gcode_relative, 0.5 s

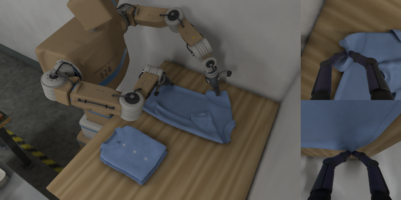R 324 175 842, 6 66 -75, -100 9 0, 0, tips 0 -6 146, 0 10 147. L 601 186 852, 37 12 -92, 32 -95 0, 0, tips 0 1 144, 0 -15 145. Base. Camera 622 -723 1744, -28 61 -74, 92 39 -2

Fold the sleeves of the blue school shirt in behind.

T1 G91 G1 X-0.4 Y-14.7 Z12.9 A0.5 B0.2 C0.0 S0.0
T2 G91 G1 X-3.3 Y-28.4 Z24.2 A1.0 B-3.0 C-5.4 S0.0
